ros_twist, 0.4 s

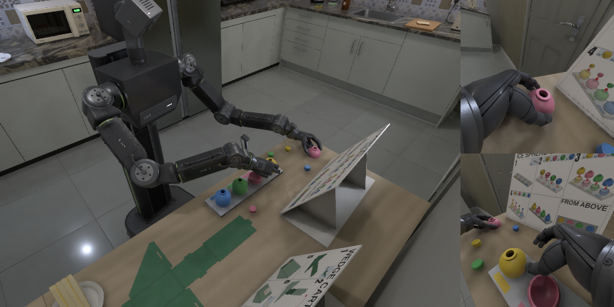R 595 121 82, -14 65 -74, 98 20 -1, 41, tips 13 15 104, 20 67 105, 5 69 105, -8 34 54, -18 33 49. L 673 403 19, 75 -32 -58, -39 -92 0, 55, tips 13 -6 104, 20 -74 105, 5 -73 105, -9 -34 55, -18 -32 50. Base. Camera 938 -578 796, -46 61 -65, 79 61 0

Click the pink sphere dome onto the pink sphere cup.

right_twist: {linear: {x: 0.103, y: -0.194, z: -0.054}, angular: {x: -0.20, y: -0.05, z: 0.00}}
right_gripper: {position: 0.043}
right_thumb: {thumb_x: -0.001, thumb_y: -0.005, thumb_z: 0.000}
right_index: {index_x: -0.001, index_y: 0.004, index_z: 0.000}
right_middle: {middle_x: 0.000, middle_y: 0.000, middle_z: 0.000}
right_ring: {ring_x: 0.000, ring_y: 0.000, ring_z: 0.000}
right_little: {little_x: 0.000, little_y: 0.000, little_z: 0.000}
left_twist: {linear: {x: -0.003, y: -0.010, z: 0.041}, angular: {x: 0.00, y: 0.00, z: -0.02}}
left_gripper: {position: 0.036}
left_thumb: {thumb_x: 0.001, thumb_y: -0.032, thumb_z: -0.006}
left_index: {index_x: -0.002, index_y: 0.011, index_z: 0.001}
left_middle: {middle_x: 0.000, middle_y: 0.001, middle_z: -0.004}
left_ring: {ring_x: 0.000, ring_y: 0.000, ring_z: -0.006}
left_little: {little_x: 0.002, little_y: 0.000, little_z: -0.005}
cmd_vel: {linear: {x: 0.000, y: 0.000}, angular: {z: 0.000}}
